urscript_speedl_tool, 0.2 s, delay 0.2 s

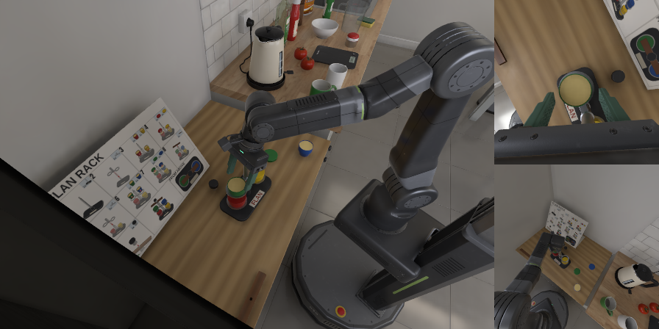R -14 602 426, -24 95 -21, -65 0 76, 68. Camera 757, 1 78 62, 100 -2 0

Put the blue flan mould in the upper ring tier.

speedl(in_tool([-0.173, 0.075, -0.116, -0.21, 0.04, 0.53]), a=5)
rq_move(77)
